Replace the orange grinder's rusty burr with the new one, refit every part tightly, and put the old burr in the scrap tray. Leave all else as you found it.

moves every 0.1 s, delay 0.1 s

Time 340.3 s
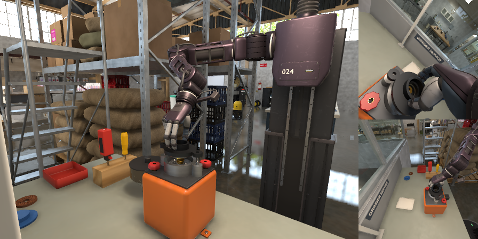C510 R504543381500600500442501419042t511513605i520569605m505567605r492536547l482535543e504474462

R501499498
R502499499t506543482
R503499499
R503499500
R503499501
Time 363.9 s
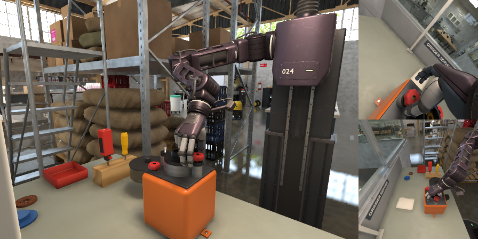C510 R513549367501600501451501413060t511498604i520570605m506570605r491533556l482533550e505483447

R506499508498475501500t501518501i499496500m500496499r500501498l501500499e497487514
R504499505500467500500t501529497i499488498m499489497r500500497l501500498
R501499501500466500500t502534493i499483497m499484496
R500499499499469500500t501526494i499488498m500489498r500500498l501500498
R499498496499475500500t498498500i501501502m501501503r500500502l500500502
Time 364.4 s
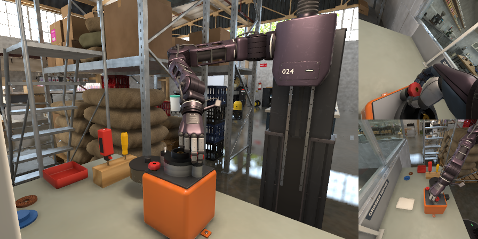C510 R515550371501600500500500400027t515517604i519557604m505557602r492533553l482533548e503477452

R499498494499487500500t497501500i501502501m500504503
R499498495t498515497i500496499m500497500r500500501l500500501
Rt500530491i499489497m499489496r500500498l500500498
Rt502535488i499487496m500487495l501500498
R502499497500500500500t503534487i499487496m500490496r500500498l501500498
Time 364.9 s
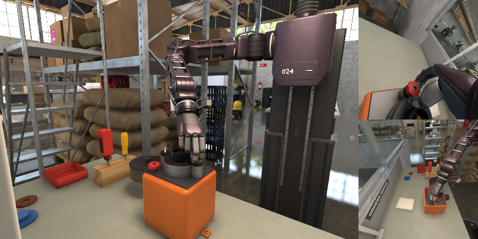C510 R514549370501600499517499402023t513518604i520556604m505551602r492533553l482533548e503472450

Ri498484495r500500498l501500498
Rr500500498
Rt505532488i497485495m499494498r500500498l500500498
Rt505528491i498488497m499496499r500500498l500500498
Rt505523493i498491498m500498500r500500498
R502499497500501500500t504519495i499493498m500500501r500501498l500501498
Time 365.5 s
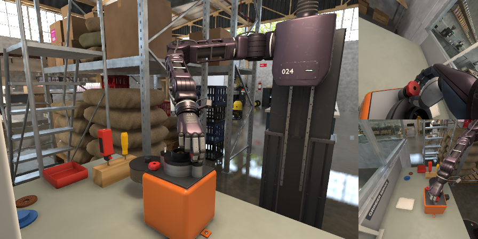C510 R514549370500600499518499402022t512518604i520556605m504550602r492533550l482533545e503472450

R503500497501510500500t504515497i499495499m500502501
R503500497501522500500t504512498i499496499m500503501r500501499
R503500498500533500500t505510498i499497499r500501499l500501500
R503500498500542500500m501502500
R503499497499546500500t507516497i499496499m500499500r499501500
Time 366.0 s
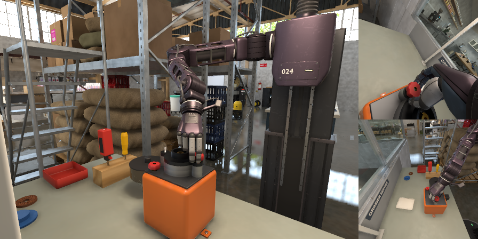C510 R514549370500600500483500402025t510516605i520555605m505553604r492535548l482534543e503476452

R503499496499547501500t509525494i499491498m500494498
R503498495499544501500t511535487i498486495m499490495
R503498495499541501500t512536486r500501499e505512474
R503498494499529501500t514534487m500493496e504505477
R502498493499514501500t515533488i499488496m500493497e502501487
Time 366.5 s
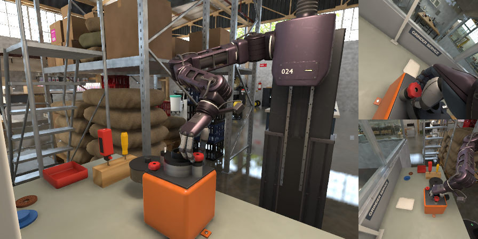C510 R514549371499600500419500441022t507518604i519554604m504551603r491536548l482535543e506487445

R502498493t515529490i499490497m500495498l500501499e500499495
Rt516525493i499492498m500497499
Rt514519495i499494498m500499500
Rt511515497i499496499m501500500
Rt509512498i500497499m501501500
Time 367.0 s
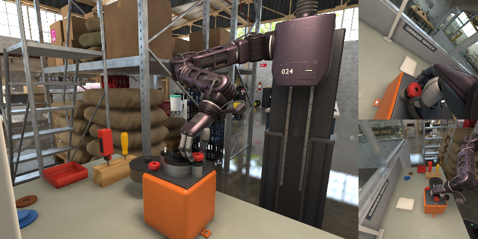C510 R514549371499600500415499447024t509517604i519555605m504552604r491536547l482536543e506487442

Rt504506500i500499500m500501500
Rt500501500i500501500m499499500
Rt501499500i500503501m499501500
Rt502498499i500505500m500503499
Rt504494499i500511500m500512500r500500501l500499502
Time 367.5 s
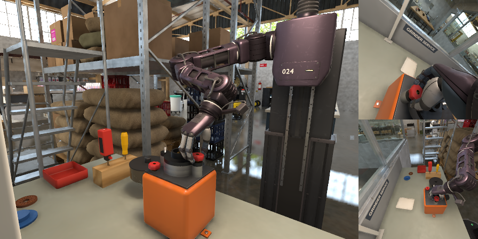C510 R515549370499600500416499446031t506512604i519556605m504554604r491536547l482536543e506487441

Rt506496500i501510500m501512501r500497503l500499503
Rt507499500r500498505l500499503
Rt504502500r500499503l501498504
R501500500500496500500t501503500r500500502
R501500500500489500500r500500502l500500502
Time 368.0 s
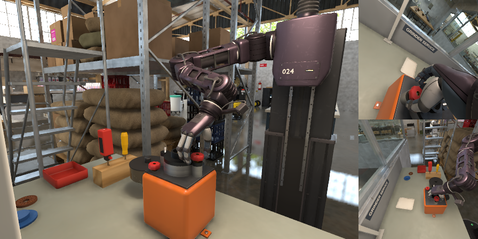C510 R515549369499600499416499446046t513509604i520567605m505567605r492534552l482533547e506487441

R501499500500485500500l500500501
R500499500500484500500t499502500r500500502l500500501
R500500500500477500500m500501500r500500502l500500501
R500500500500467500500t499503500
R501499500500459500500t499504501l501500501e495481519
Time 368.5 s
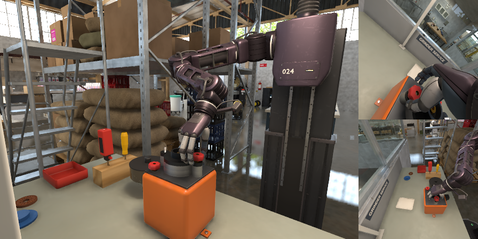C510 R515549369499600500439499421045t513509604i520567605m505567605r492534554l482533549e505484447

R501499500500457499500r500500501
R500499500500461499500
R500499499499468499500t498504500
R501499499499471500500
R501499499499479500500e499480486
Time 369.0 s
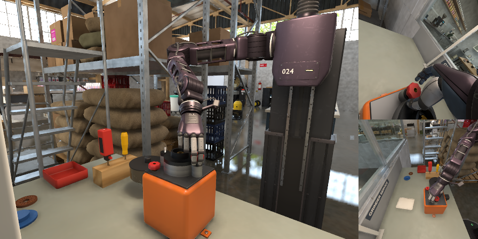C510 R515549370501600499503499400043t512512605i520567605m505568605r492534556l482533550e503475451

R500499499500490501500
Rt499502499
hold
Rt501500499i500489500m500489500
Rt501500500
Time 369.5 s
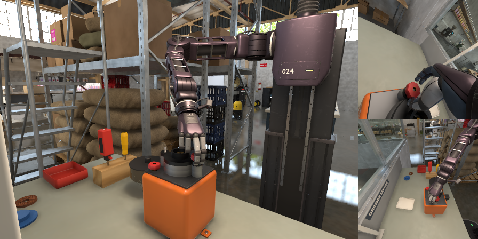C510 R514549369500600499518499402042t511512604i520567605m505567605r492534556l482533550e503469448

Rt502502500i500498500m500498500
Rt502510499i500502499r500500499l500500499
Rt503522496i499498498m500499498r500500497l500500498
Rt504532491i499490497m500490496
Rt504531490i499490497r500500498l500500498
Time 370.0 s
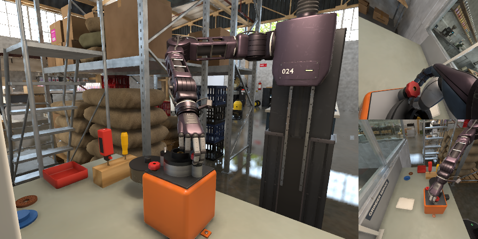C510 R514549370500600499517499402029t511517604i519558604m505560604r492534554l482533548e503469448

R503498496t505531489i499488497m500489497r500500498l501500498
Ri498485497r500500498
Rt506530488i498485496m500494499r500500498l501500498
Rt507532487i498485496m499495499r500500498l500500498
Rt508531488r500500498
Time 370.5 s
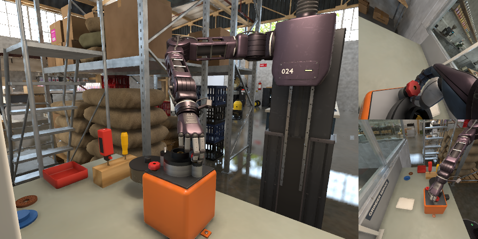C510 R514549370500600500517500402019t508521604i519555604m505550602r492533551l483533546e503469448

Rt508527491i499488497m500498500r500500498l500500498
R503499497500506499500t508522494i499492498m500501501r500501498
R504499497500516500500t508517496i499494498m500504501l500501499e501517510
R504500497500526500500t509513497i499496499m500505501e502526514
R503500498499537500500t511511498i500498499m501504501r500501499e503527510
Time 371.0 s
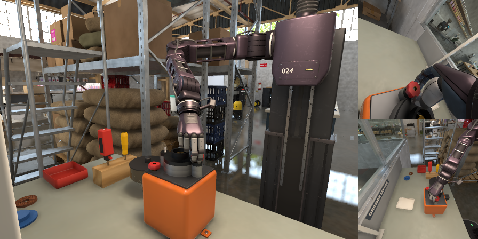C510 R514549370500600500502500400021t506520604i519555604m505552603r492534548l482534543e503472450

R504499497499544501500t510510499i500499500m501503501l500501500
R504498496499547501500t512515497i499496499m500499500r499501500
R504499495499546500500t513523494i499493498m500495499e504515479
R504499495499542500500t515530490i499491497m499493497e504509473
R504498494499535501500t517527491r500501499e504506473
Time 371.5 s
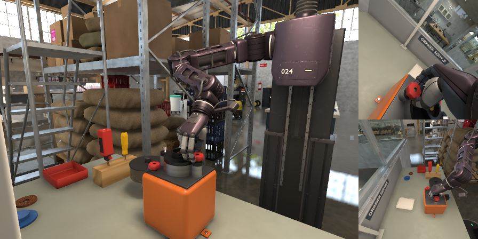C510 R514549371500600500431500427020t503520603i519554604m505551603r491535548l482535543e505483448

R504498493499521501500t512524494i499491498m500496499e503503482
Rt512519496i499493499m500498500l500500499
Rt513516497i499495499m500499500
Rt514512499i499497499m500501500
Rt514509500i499498500m500502501
Rt514507500i500499500m500502501r500500501l501500501
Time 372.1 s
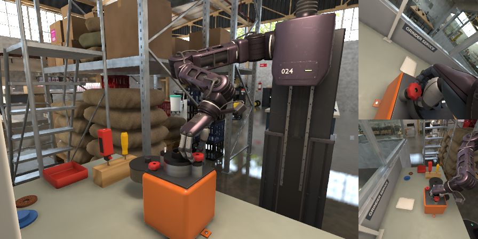C510 R514549371499600500415499447018t499522603i520553605m505551603r491536547l481535543e506485441

Rt514507501i500499500m500502501l500500501
Rt514502501i500503500m501505501r500500502l501499503
Rt513495501i500510500m501510501r500500503
Rt513491501i500513500m500513501r500498507l500499503
Rt514491501i500511500
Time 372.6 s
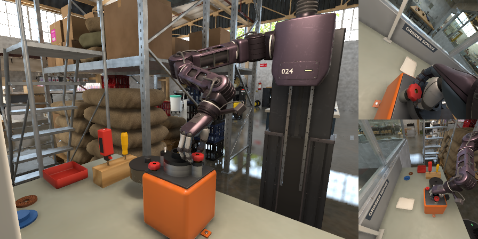C510 R514549371499600500416499447029t498518602i520560605m506560605r491536550l482534545e506485441

Rt517494502m500505500
Rt512499501i500502500l500500501
Rt504501500r500500501l500500501
R500497501t498502500l500500501
R501486500t496502500l500500501e497488500
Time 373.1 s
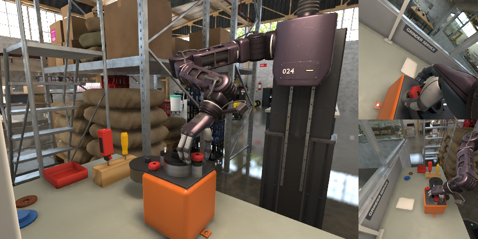C510 R515549369499600499415499447045t517510604i520568605m505567605r491534555l481534548e506485441

R499477500500497500500t497501500l501500501e495482505
R490479502500488500500l501500501e494482519
R480486505500478500500e494483531
R474494507500472500500l500500501
R473498507500470500500
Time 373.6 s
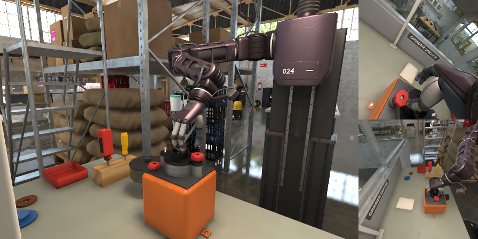C510 R509541371500600499430499429044t513511604i520568605m505567605r492534556l482534549e504477447

R473499506500470500500
R474500506500470500500
R475499505500472500500l500499501
R477499505499474500500
R479500504499476501500
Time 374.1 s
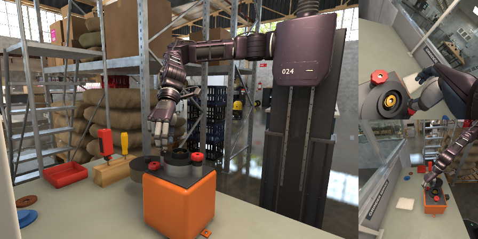C510 R494541374501600500475500403044t513511604i520568605m505567605r492534556l482533550e503471458

R479501504500476501500
R481504503500477500500e501519494
R488512502499484500500e502522495
R496519502499492500500
R501514501
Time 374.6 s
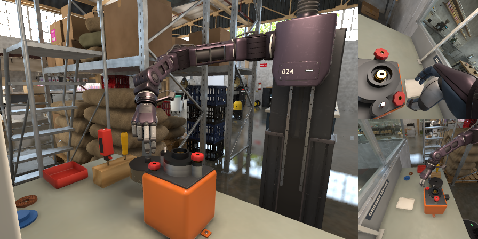C510 R484545376501600499510499401044t513511604i520568605m505567605r492534556l482533550e503476456

R502506500
hold
hold
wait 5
R501498501
hold
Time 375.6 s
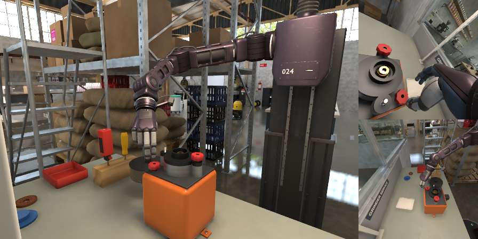C510 R484548376501600499512498401044t513511604i520568605m505567605r492534556l482533550e504479455

hold
hold
R503508504501499501500
R504516507501498501500
R503519508501498500500
R503518506501499500500
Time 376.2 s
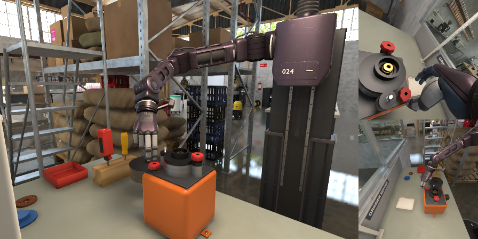C510 R485551378500600499513499401044t513511604i520568605m505567605r492534556l482533550e504480456

R503515503
R502512501
R501507500
hold
hold
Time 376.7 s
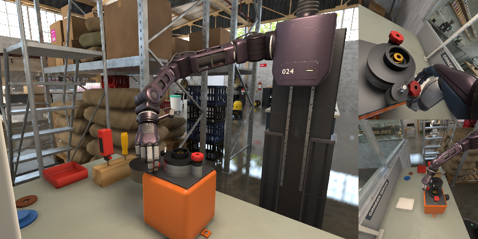C510 R485558379500600500514500401044t513511604i520568605m505567605r492534556l482533550e505484455

Rt500506500i500494500m500494500
Rt500512500i500488500m500488500
Rt500512500i500488500m500488500
Rt500502500i500497500m500498500
Rt500504499i500499499m500500499r500500499l501500499
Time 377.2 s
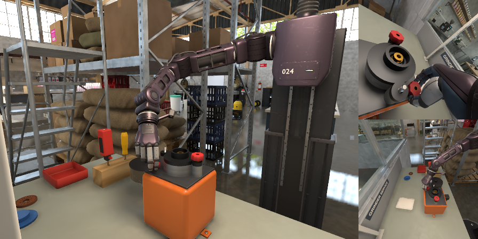C510 R485558379500600500514500401027t513519605i520559606m505557606r492534556l482533550e505484455

Rt501512497i499496498m500497498r500500497l501500498
Rt502517495i499492498m499494497
Rt502515496l501500498
Rt501513497i499490498m500494498r500500498l501500498
Rt501509498i499491498m500495499r500500498
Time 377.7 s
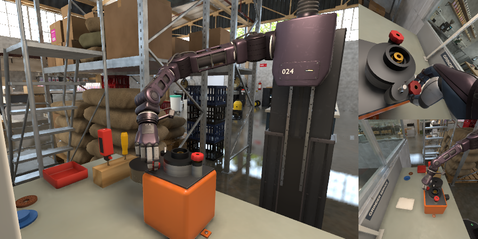C510 R485558379500600500514500401025t513522604i520560605m505557604r492534553l483533548e505484455

Rr500500498l500500498
R502497500t501511498r500500498l500500498
R502488500m500496499r500500498
R501478500
R502470501i499493499m500497499r500501498l500501498
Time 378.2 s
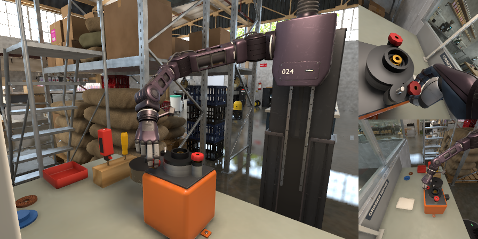C510 R485555379500600500514500401025t513520604i520559605m505556604r492534550l482533545e505483456

R503469503e498481512
R510475512
R517484521
R519492524t502512497i499492498m500496499r500501499l500501500
R516497520t502514496i499491498m500495499
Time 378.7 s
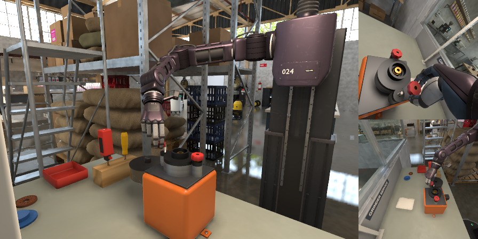C510 R489543386500600500514500401025t513521604i520559605m505557605r492534548l482534543e504475464

R509499512t502516495i499490497m500494498
Rt502514496i499491498m500495498r499501499l500501499
Rt501511497i499492498m500496498
Rm500497499
hold
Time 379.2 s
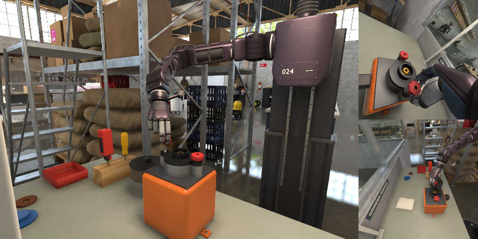C510 R492543390500600500514500401025t513520604i520559605m505556604r491536547l482535543e505474471

hold
hold
R500502498
R499504496
R499503496
R500502498
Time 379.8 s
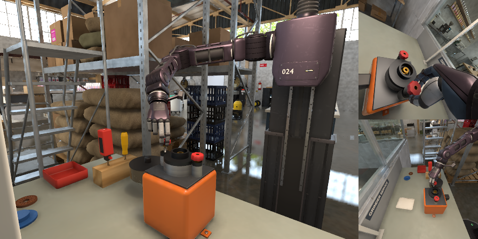C510 R492544389500600500514500401025t513520604i520559605m505557605r491536547l482535542e505474470

hold
R502500500
R503500500
hold
R502500501
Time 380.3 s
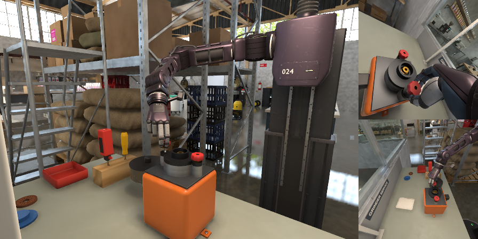C510 R492545389500600500514500401025t513520604i520559605m505557605r491536547l482535542e505475469

R501500502
hold
R500499500
hold
R500500499
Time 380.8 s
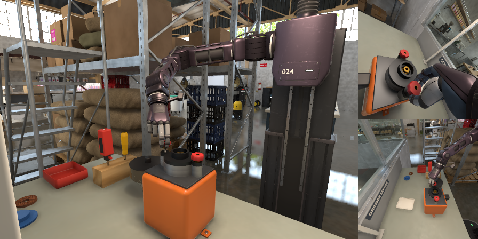C510 R492545389500600500514500401025t513521604i520559605m505557605r491536547l482535542e505475469

R500500499t502511497i498492498
hold
R502500499
hold
R502500499
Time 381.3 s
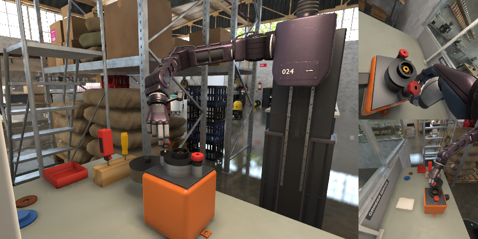C510 R491545389500600500514500401025t513520604i520559605m505556605r491536547l482535542e505475469

R502500500
R502504500
R501507500
hold
R501501500
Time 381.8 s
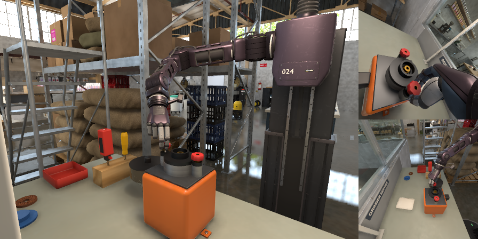C510 R492547389500600500514500401025t513520604i519559605m505556605r491536547l482535542e505476469

Rt501513497i499491498
Rt501511497i499492498
R500500500500502501500t501514497i499491498m500496499
R501500500501512501500t501516496i499490497m500495498
R501500501501524500500t501517496
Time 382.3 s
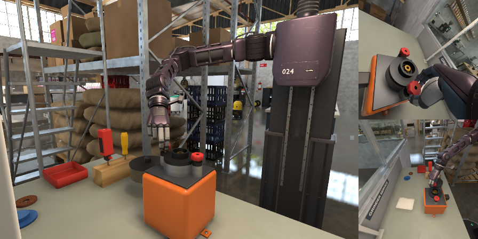C510 R492547389500600500511500401025t513520604i520559605m505556604r491536547l482535542e505476469

R502501501500530500500
R503501501500532500500t501514497i498490498m500496499e503506509
R503501501500536500500t502512497i498491498e504516507
R502500501500539500500i499492498
R502500501499528500500t502505499i500496499m500498499
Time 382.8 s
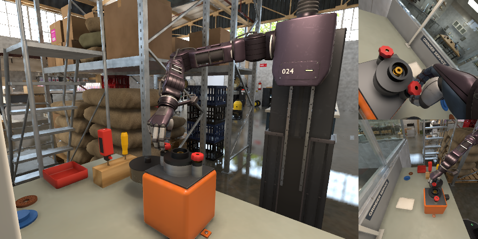C510 R492547390500600501454501411024t511521604i519559605m505557605r491536547l482535542e506477472

Rt500499500i501500500m500501500
Rt500497500i500503500m500503500
Rt500496500i500505500m500504500
Rt501490500i499510500m500511500r500499503l500499503
Ri500507500m500509500
